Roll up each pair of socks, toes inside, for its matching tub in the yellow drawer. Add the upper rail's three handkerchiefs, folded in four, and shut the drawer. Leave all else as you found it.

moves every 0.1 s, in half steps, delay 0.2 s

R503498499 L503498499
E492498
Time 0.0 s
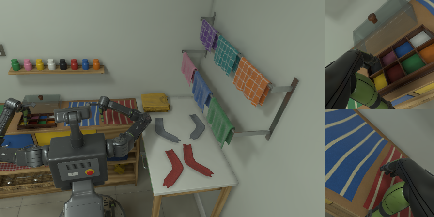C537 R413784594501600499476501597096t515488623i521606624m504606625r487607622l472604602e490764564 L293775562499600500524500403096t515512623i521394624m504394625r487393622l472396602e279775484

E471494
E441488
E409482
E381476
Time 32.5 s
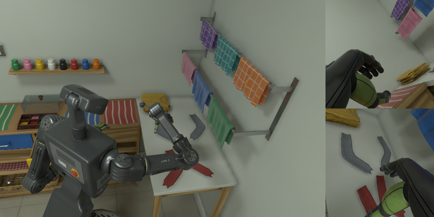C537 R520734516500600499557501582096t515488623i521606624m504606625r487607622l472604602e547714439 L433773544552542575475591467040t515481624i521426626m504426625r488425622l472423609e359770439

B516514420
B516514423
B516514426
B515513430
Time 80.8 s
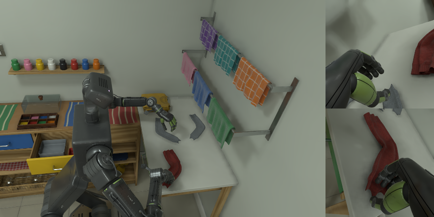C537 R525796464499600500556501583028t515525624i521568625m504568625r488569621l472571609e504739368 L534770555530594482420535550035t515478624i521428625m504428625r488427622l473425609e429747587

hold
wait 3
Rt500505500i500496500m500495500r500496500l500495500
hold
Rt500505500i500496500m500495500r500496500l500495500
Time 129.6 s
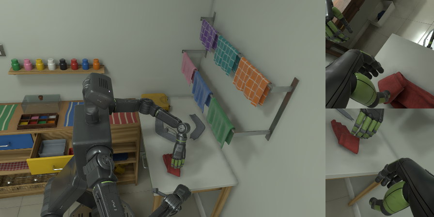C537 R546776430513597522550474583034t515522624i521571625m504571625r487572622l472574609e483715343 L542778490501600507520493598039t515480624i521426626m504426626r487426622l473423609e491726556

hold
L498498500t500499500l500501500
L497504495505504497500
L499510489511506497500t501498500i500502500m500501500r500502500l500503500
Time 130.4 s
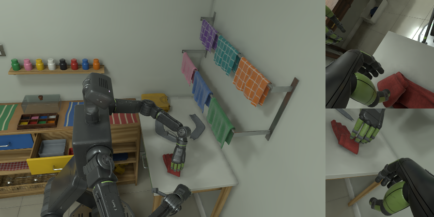C537 R546776430513597522550474582034t515522624i522571625m504571625r487572622l472574609e483715343 L542781487505599515526484595034t515477624i521429625m504427625r487427621l473426609e493726552

L496538499i500500501e501512486
L498534501500500498500i500499500
L498526501
L498518500
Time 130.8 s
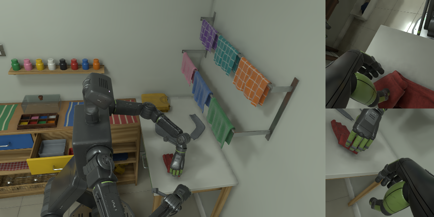C537 R546776430513597522550474583034t515522624i522571625m504571625r487572622l472574609e483715343 L542790485507598521529478593033t515477624i521429626m504428625r487428621l473426609e495727547

L498508500
hold
hold
hold
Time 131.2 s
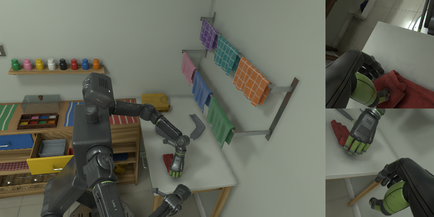C537 R546776430513597522550474582034t515522624i522571625m504571625r487572622l472574609e483714343 L542794485507597521529478593034t515477624i521429625m504428625r487428621l473426609e495729546

Lt500500501
hold
L498500501
L498502501
L497502503t499500500
L497502503
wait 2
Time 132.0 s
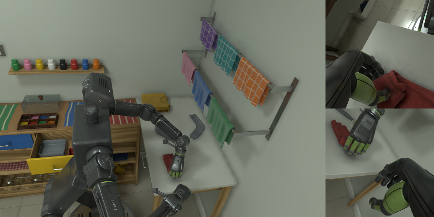C537 R546776430513597522550474582034t515522624i522571625m504571625r487572622l472574609e483714343 L542794485507597521529478593034t515478625i521429625m504428625r487428621l473426609e494730546

Lt500501499
L498502501
hold
Lt501500500
hold
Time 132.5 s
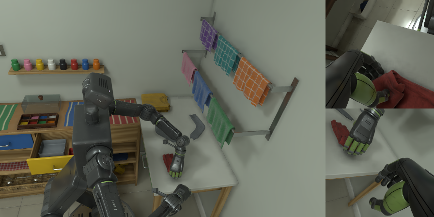C537 R546776430513597522550474582034t515522624i521571625m504571625r487572622l472574609e483714343 L542795486507597521529478593034t514478624i521429625m504428625r487428621l473426609e494730546

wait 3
Lt500496500i500504500m500505500r500505500l500504500
hold
Li500504500m500505500r500505500l500504500
Lt500496500i500504500m500505500r500505500l500505500
L500500502i500504500m500505500r500505500l500505500
Lt500496500i500504500m500505500r500505500l500505500
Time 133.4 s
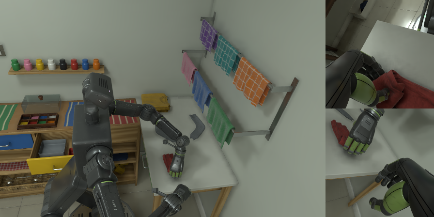C537 R546776430513597522550474583034t515522624i522571625m504571625r487572622l472574609e483715343 L542795486507597521529478593028t515476624i521433625m504433625r487433622l473430609e494730546

Lt500495500i500505500m500505500r500505500l500506500
Li500505500m500505500r500505500l500506500
L498502501t500494500i500505500m500505500r500505500l500506500
Lt500494500i500505500m500505500r500505500l500506500
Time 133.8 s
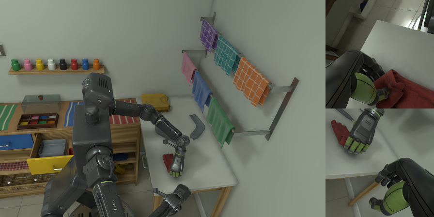C537 R546776430513597522550474583034t515522624i521571625m504571625r487572622l472574609e483715343 L542795486507597521529477593020t515473624i521438625m504439625r487439622l473437610e494730546

Lt500493500i500505500m500505500r500505500l500506500
L496500499t500498499i500506500m500506500r500505500l500506500
Li500506500m500506500r500506500l500506500
L498502501i500507499m500506499r500506500l500505500
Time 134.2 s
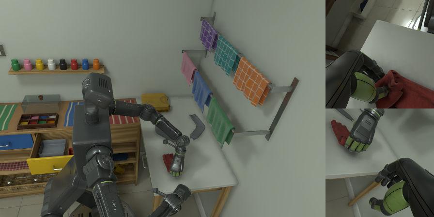C537 R546776430513597522550474582034t515522624i522571625m504571625r487572622l472574609e483714343 L543795486507597521529477593012t515471625i521444626m504445626r487445622l472444610e494730546

Li500507498m500505499
Lt501487498m501503498
Lt502479494i499508496m501504497
Lt503473491i498511495m501506496
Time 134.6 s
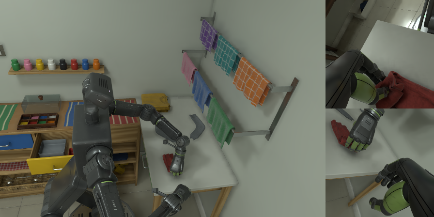C537 R546776430513597522550474582034t515522624i522571625m504571625r487572622l472574609e483715343 L542795486507597521529477593008t515473625i521450626m503451626r487452622l472451610e494730545

hold
hold
hold
L500494502496498501500
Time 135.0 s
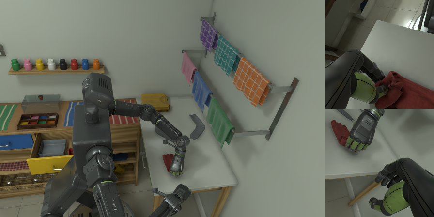C537 R546776430513597522550474583034t515522624i522571625m504571625r487572622l472574609e483715343 L542795486507597521529477593004t515468624i519449626m504451625r487453622l472451610e494730546

L500486506491494504500
L500480510486492505500t503477492
L499474512482490506500
L498472516480486505500t503477492i501514495
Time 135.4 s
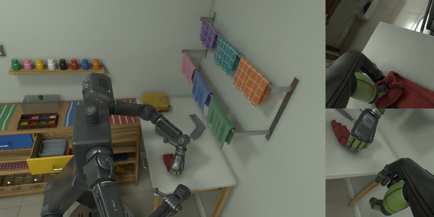C537 R546776430513597522550474582034t515522624i522571625m504571625r487572622l472574609e483715343 L543793486505598517527482595003t514468624i519449626m504451625r487453622l472451610e494730547

L496476517481486503500m501507497
L495478519481486503500t503477492
L495480519481486503500t502476492m500509497
L495484519481486501500i496513494m500509496
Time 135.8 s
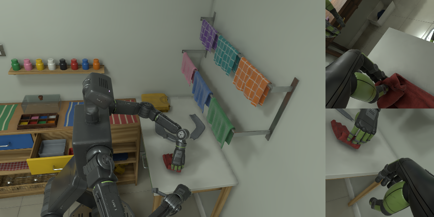C537 R546776430513597522550474583034t515522624i522571625m504571625r487572622l472574609e483714343 L542788489501600503518497598003t515468624i523450626m504450626r487453622l472451610e491731553

L493490519485488502500t502475491
L494492517487490501500t502474491i496514494
L497494512492492500500
L497496505i499516493
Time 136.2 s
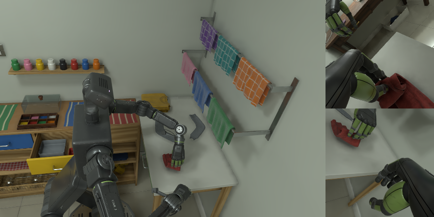C537 R546776430513597522550474582034t515522624i521571625m504571625r487572622l472574609e483714343 L541785492499600491509509599002t515467625i522449626m503451626r487453622l472451610e485734560

L497498503
hold
hold
hold
hold
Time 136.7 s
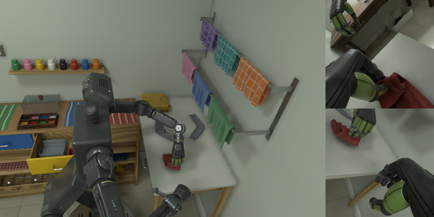C537 R546776430513597522550474582034t515522624i522571625m504571625r487572622l472574609e483714343 L541785493499599488506512599002t514467625i520448626m503451626r487453622l472451610e484735562

hold
L498496501494498500500
L497494503487498501500
L498494508481496501500
L496492507477494501500
L496492509475492500500
